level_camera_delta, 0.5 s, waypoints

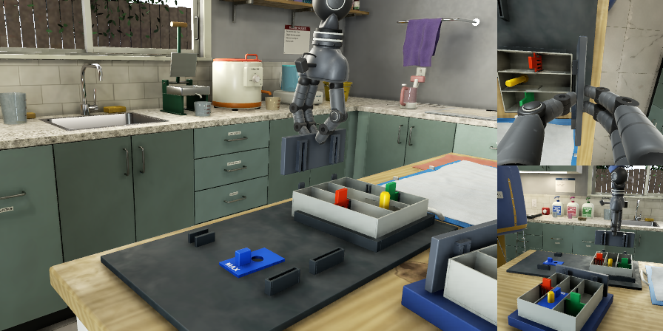R 147 154 909, -6 100 5, -65 -8 76, 6, tips 0 -15 176, 15 13 178, -15 14 178. Camera 333, 0 25 97, 100 -2 0

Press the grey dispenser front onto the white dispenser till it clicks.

R505514505500500499494t500519491i500483493m500487494
